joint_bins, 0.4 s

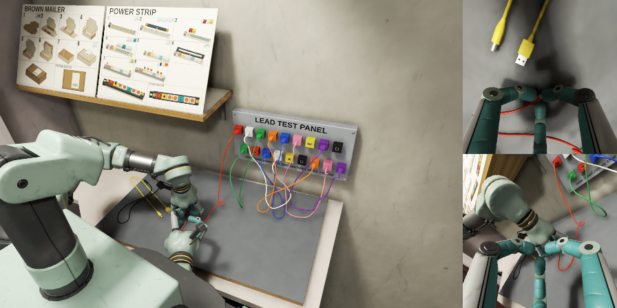R joints 36 8 -87 127 -15 -82 -113, 390 166 139, 78 62 -2, 20 -28 -94, 19, tips 0 -17 133, 15 8 133, -15 9 132. L joints 82 47 -98 110 -143 98 76, 496 266 16, 17 14 -98, 75 62 22, 11, tips 0 12 133, 13 -7 132, -13 -7 133. Torso joints 326. Base. Camera -52 -350 799, 66 50 -56, 57 -82 -6

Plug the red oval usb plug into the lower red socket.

128 128 128 128 128 128 128 34 128 128 128 128 128 128 128 128 128 128 128 128 128 128 128 128 0 128 128 126 127 129 126 129 128 126 128 128 128 128
